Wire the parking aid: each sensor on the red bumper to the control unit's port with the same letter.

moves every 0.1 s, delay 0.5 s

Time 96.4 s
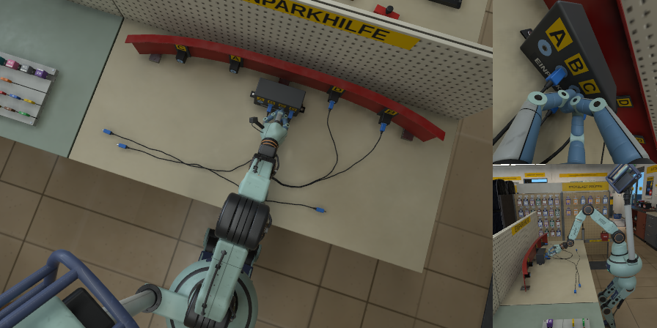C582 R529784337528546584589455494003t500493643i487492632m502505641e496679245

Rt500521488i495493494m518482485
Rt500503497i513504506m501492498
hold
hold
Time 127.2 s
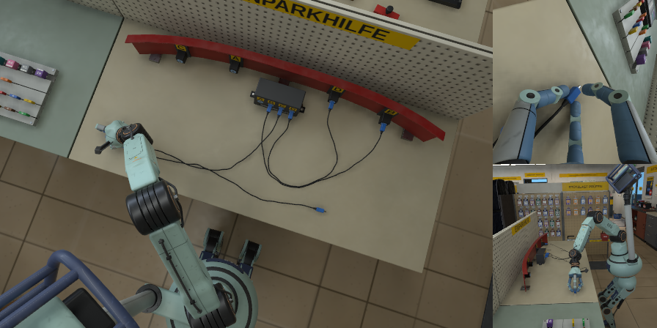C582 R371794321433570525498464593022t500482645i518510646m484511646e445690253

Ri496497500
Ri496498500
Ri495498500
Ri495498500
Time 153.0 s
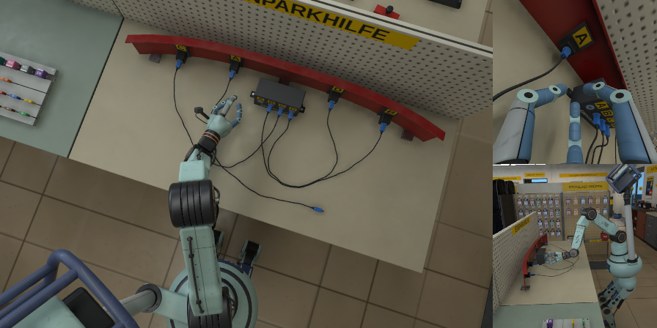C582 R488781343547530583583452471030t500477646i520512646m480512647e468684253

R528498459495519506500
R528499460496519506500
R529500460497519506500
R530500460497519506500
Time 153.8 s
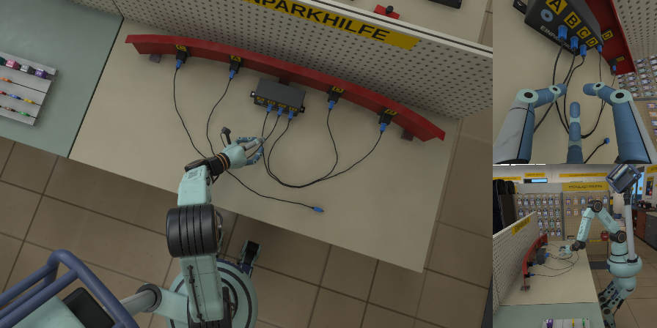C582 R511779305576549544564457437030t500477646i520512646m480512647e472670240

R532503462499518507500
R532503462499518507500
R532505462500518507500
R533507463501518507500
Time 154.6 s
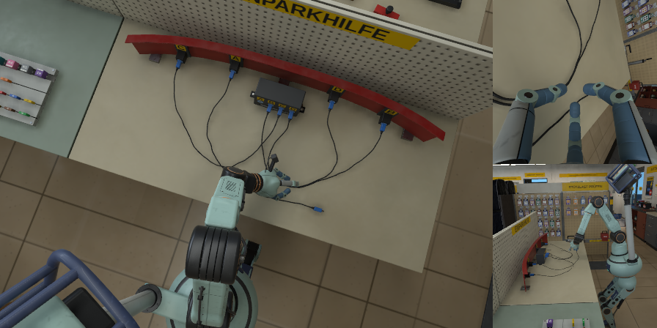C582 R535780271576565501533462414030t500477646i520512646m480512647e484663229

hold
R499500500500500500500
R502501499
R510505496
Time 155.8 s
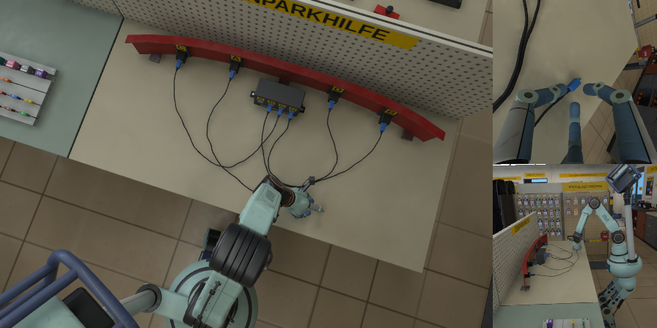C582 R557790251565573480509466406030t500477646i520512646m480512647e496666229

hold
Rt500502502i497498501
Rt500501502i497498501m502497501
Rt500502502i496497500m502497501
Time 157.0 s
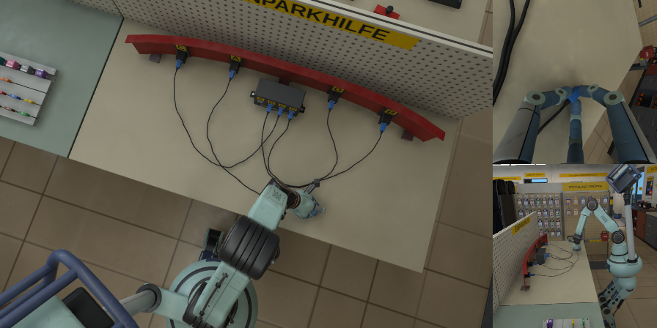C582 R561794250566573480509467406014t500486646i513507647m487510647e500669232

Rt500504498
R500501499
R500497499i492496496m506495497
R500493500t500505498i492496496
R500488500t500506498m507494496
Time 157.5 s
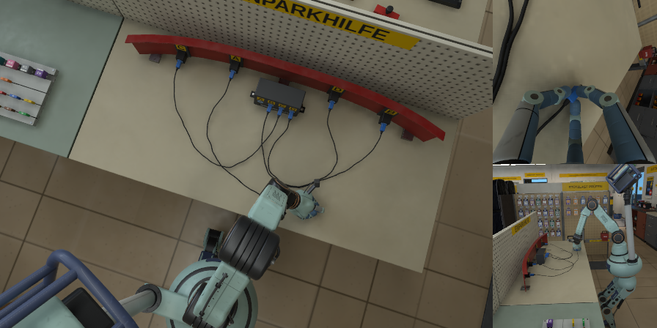C582 R561794250566573480509466406012t500485646i510505647m486509646e500670232

R500485500t500507497i497498498m509493495
R500483500t500508496i497498498m510492494
R500486500
hold
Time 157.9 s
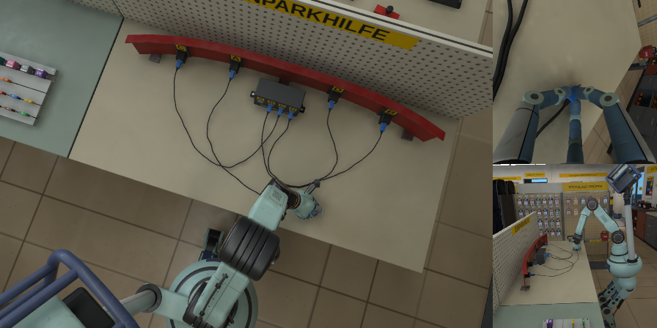C582 R561794250566573480509466406009t500485645i508504645m487508646e500669232

hold
R500500500i498498499m509491494
hold
R494497506499496499500t500512494i493495496m514487490
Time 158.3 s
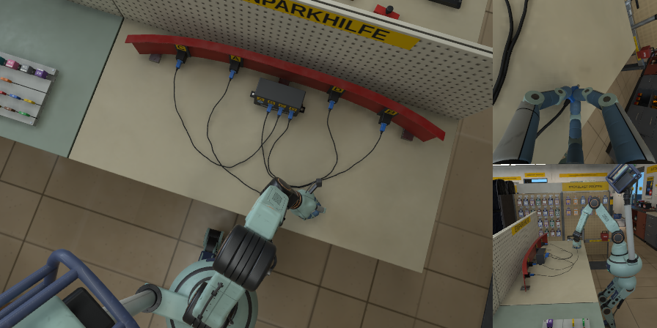C582 R561788250565573480509466406007t500486646i505503644m488508646e498666228

R485491517499489497500t500514493i492494495m516486489
R477489526499484496500m516486488
R474491530499482496500
R474495531500482496500t499514492i493496496m516485488
R475497531500482496500t499515492i492495495m517484487
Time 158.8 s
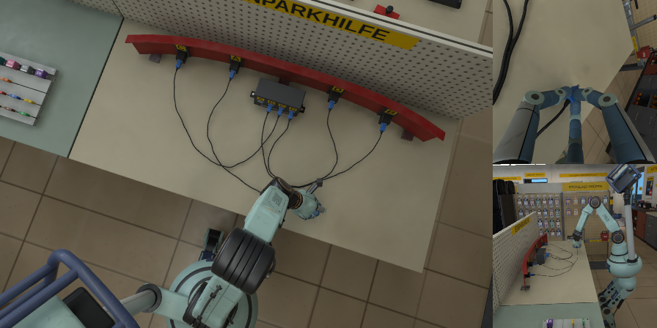C582 R561786250565573480509466406007t500486645i505503644m488508646e497665226

R475498531500482496500t499514492i494496496m515485488
R475498531501482496500t499514492
R475499531501482496500t499514492m515484487
R475499531501482496500t499515492m517483487
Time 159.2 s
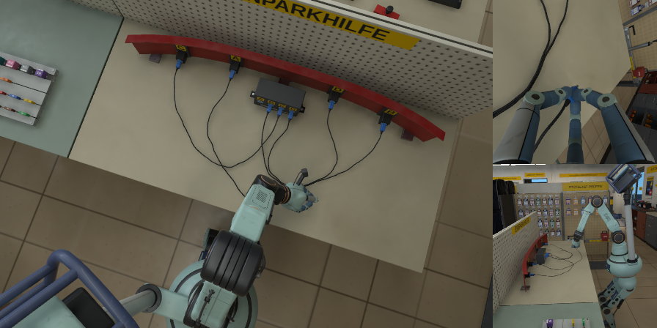C582 R553782260572569493527463411005t500487645i504502644m488508645e491663226

R476500532502482496500t499515491m517483486
R477500532502482496500t499518490i492494495m519482484
R476500532502481497500t499520488i490493493m521481481
R477500532503481497500t499521487i489493492m522480480
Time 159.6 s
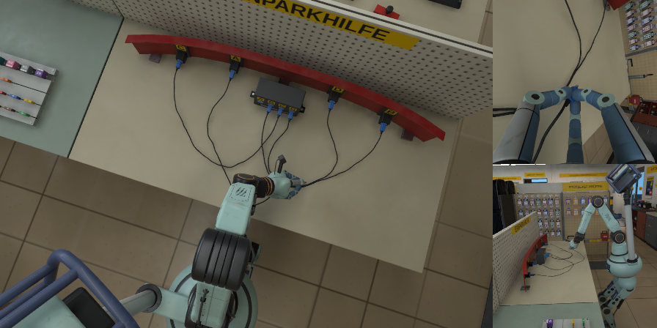C582 R542781274575565513547461421005t500487645i504502644m488508645e486663228

R478500532503482497500t499521487
R478501532503482497500t499520488i490493493
R478502532503482497500t499519488
R479501533503482497500t499520488i491494494m522479480
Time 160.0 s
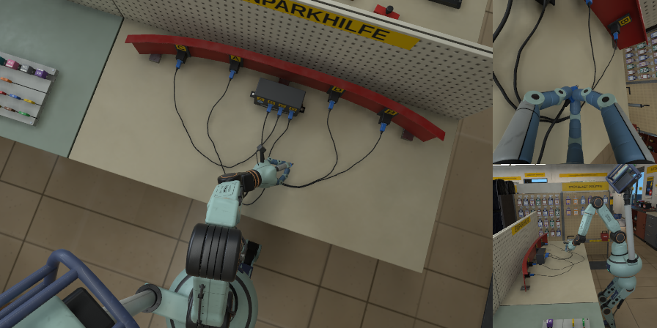C582 R532781289573559534564459435005t500487645i504502644m488507645e483664231

R480502534504481497500t499520488
R481502535504481497500t499520488i492494494
R483503535504482498500t499520488i492494495
R486504535504482498500t499520488
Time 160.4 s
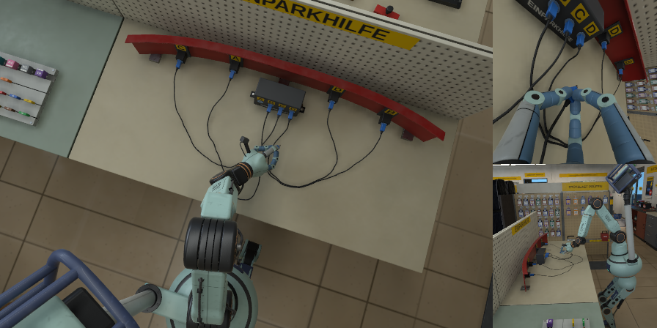C582 R521781303563555555578458453004t500487645i503501644m488507645e481667234

R490505533503485499500t499520488i493495496
R495505529502490499500t498520487m522479479
R499503521t498520488i494495496m522478479
R501502509501498500500t498518490i497497498m519479482
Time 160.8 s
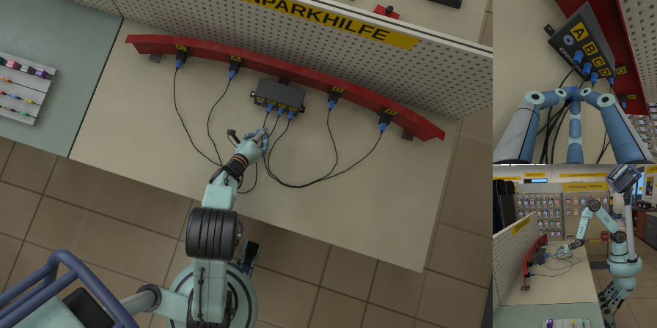C582 R512781319548549573586456473004t500487645i503501644m488507645e481671240

Rt498516491i498498498m517481485
Rt498514492i498498499m516482486
R500500500t498516491i498498499
R501500503499499501500t498517491
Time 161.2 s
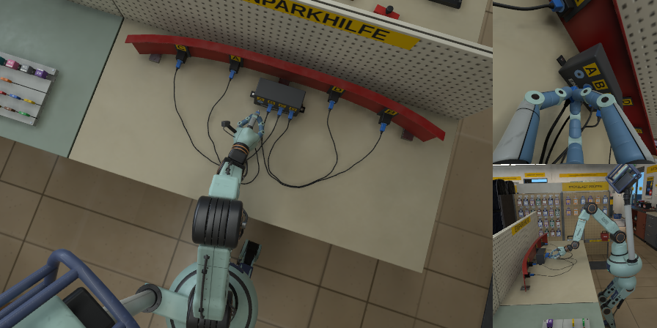C582 R507783333532545583589455490004t500487645i503501644m488507645e484676245

R504499508497498502500t498517491
R506499510497499501500t498517491
R504499508498499500500t498517491
R502500505t498517490
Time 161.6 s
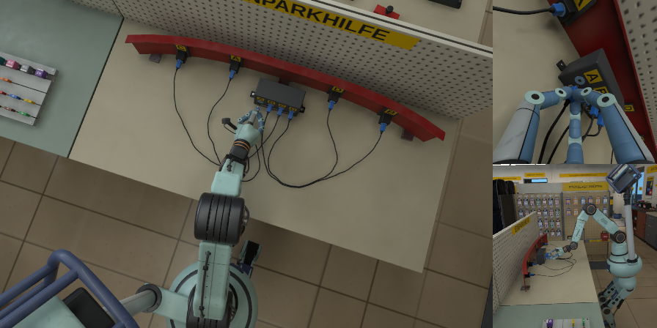C582 R507784335531544584589455491005t500487645i504502644m488507645e484677246

R501499505t500513494i486493490m517490490
R501500504
R502501504t500514493i486492489m518489489
R502501505t500517491i484491487m520487486
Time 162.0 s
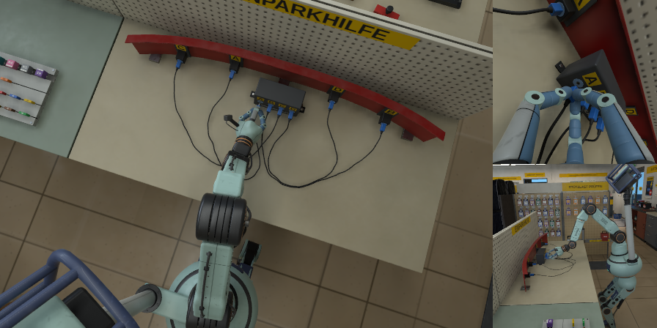C582 R508784338529547583590456494005t500487645i504502644m488507645e485677246

R502501506t500518490i482490485m523485484
R502502507t500519489i481489484m524485483
R503502507
R503502507
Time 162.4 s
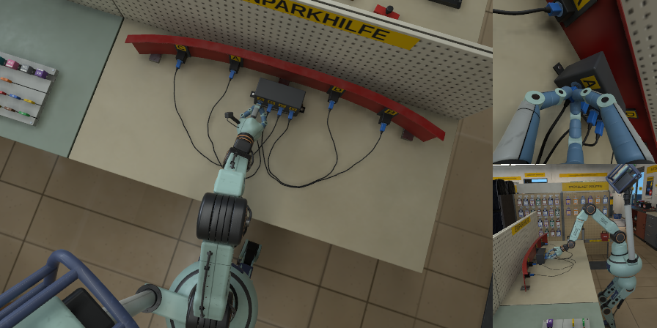C582 R509783340528548583590456495004t500487646i503501644m488508645e486677246

hold
hold
hold
hold
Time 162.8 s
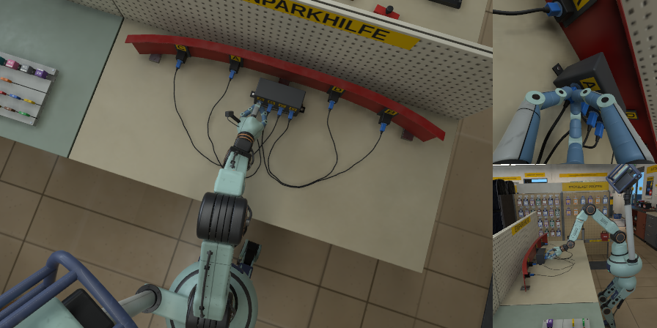C582 R509784341528548583590456495003t500487645i502501643m489508645e486678247

R502503505
R503503506
hold
R502502505
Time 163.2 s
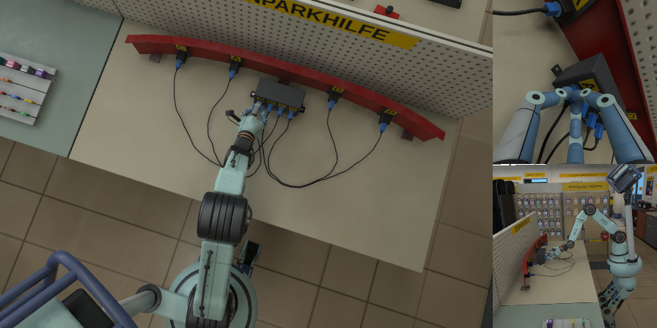C582 R509784342528547583590456495003t500487645i502501642m489509645e486678247

R502502504
R502502503
R501502502
R501502501i482490486
Rt500513493i490494492m516488489
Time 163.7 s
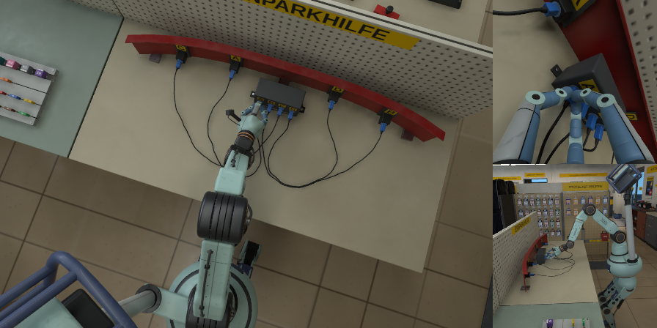C582 R509784342528547583590456495003t500487645i502501642m489508645e486679247

R501502501t500501498i504503500m503496497
Rt500493501i515509504m493501501
R501501501t500492501i517510504m492502501
Rt500492502m491502502
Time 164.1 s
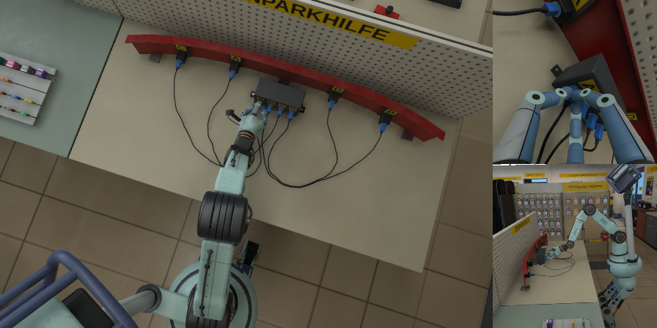C582 R509784342528547583590456495003t500487645i502501643m489509645e486678247

Rt500496501i506503501m491502502
Rt500499500m491502502
Rt500501500
Ri503501501m492503502
hold
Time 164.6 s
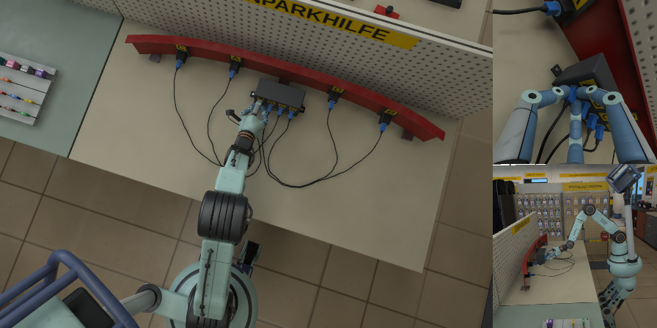C582 R509784342528547583590456495017t500481646i513508645m487509645e486679247

Ri503501502m493504503
hold
R501500499i504501502m494504502
R499495493m495504502
R496488485t500495500i509504501m490507501
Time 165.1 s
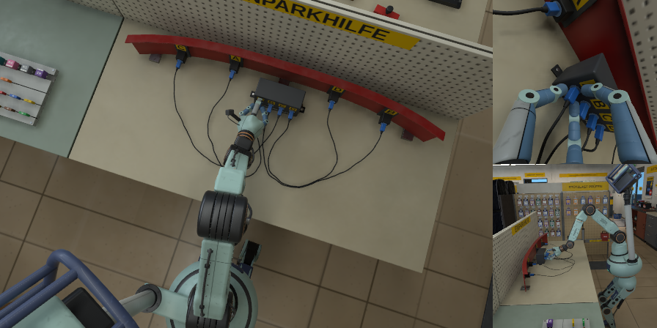C582 R509784342529548583590456495025t500479647i517510646m482509646e486678247

R493480476498500501500t500483500i515509499m480514499
R491475471496500502500t500472500i523514499m474516497
R490470467495500502500t500466500i528517499m474516498
R489466465494500502500t500464499i531519499m473516499
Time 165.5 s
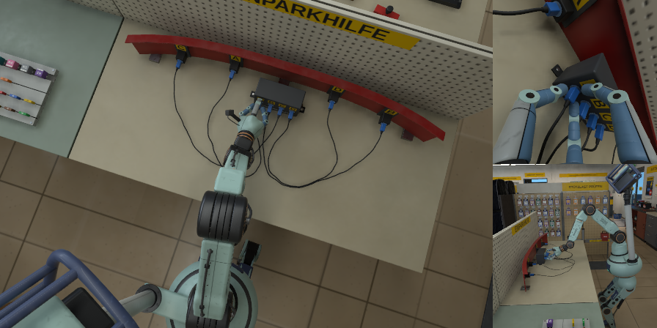C582 R509784342528548583590456495027t500479647i519510647m480510647e486678247

R488464464493500502500t500469500i529517499m475514500
R488464466493500502500
R491467471494501502500t500490499
R493472478495501502500t500497499
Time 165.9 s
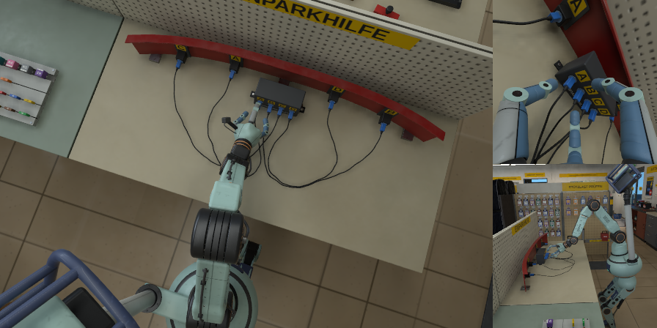C582 R506775331528551582590457496074t500456647i537521647m458524647e484670238

R496483488
R498494496
R500500500499499500500
hold
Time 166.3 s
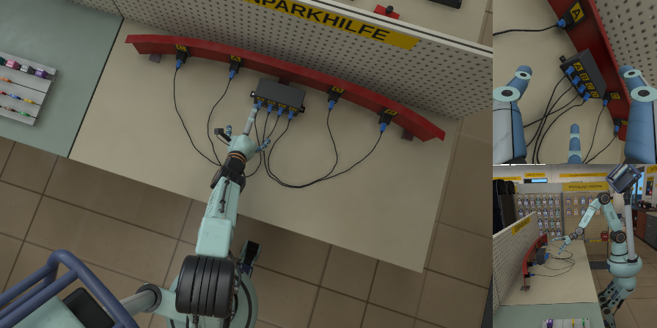C582 R501760316526559577591460500142t500420647i570541646m429541647e480656216

hold
hold
hold
hold
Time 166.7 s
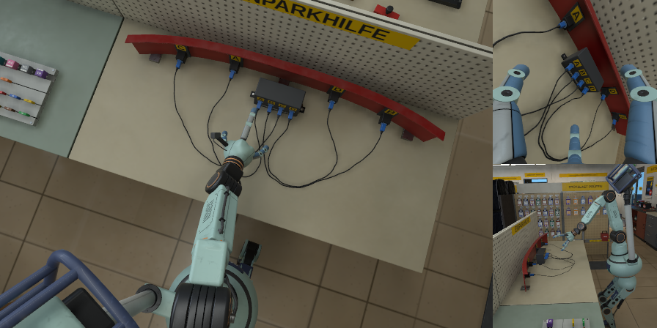C582 R499754311526562574592461501142t500418646i571541646m429541647e478652205

hold
hold
hold
hold
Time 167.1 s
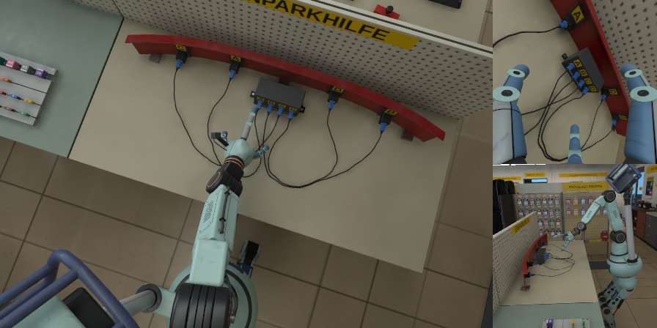C582 R499754311525562574592461502142t500418646i571541646m429541647e478652205

hold
hold
hold
hold
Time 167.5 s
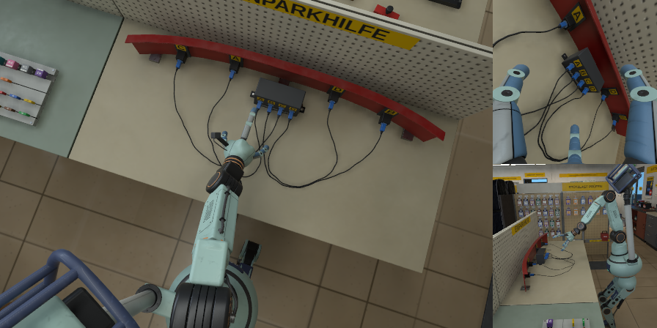C582 R499754311525562574592461502142t500418646i571541646m429541647e478652205

done
